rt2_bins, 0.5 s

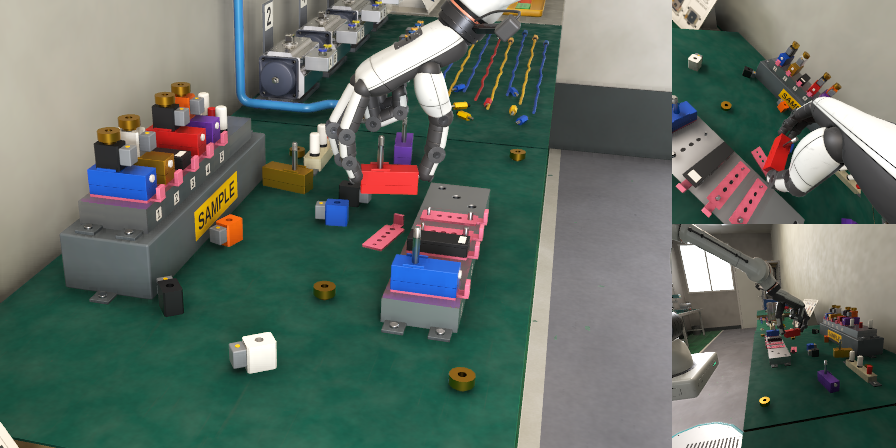R 571 88 106, 0 1 -100, 97 26 0, 71, tips 21 22 176, 34 114 178, 10 115 178, -15 60 79, -31 60 72. Base. Camera 350 1157 517, 24 -88 -41, -96 -27 2

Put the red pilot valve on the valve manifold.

0 70 149 123 127 128 83 150 128 128 128 128 128 128 128 128 128 128 128 128 128 128 128 128 128 128
